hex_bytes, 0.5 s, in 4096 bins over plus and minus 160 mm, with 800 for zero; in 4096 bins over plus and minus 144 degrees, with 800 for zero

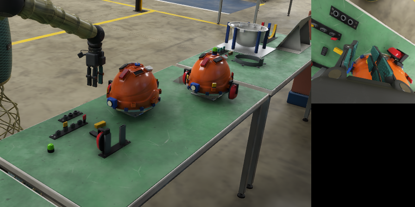R -255 710 1699, -1 100 -2, 42 3 91, 39. Base. Camera 875, 2 43 90, 100 -5 0

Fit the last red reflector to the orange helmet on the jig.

6532BCB027EC7FC7D3A7F800800800
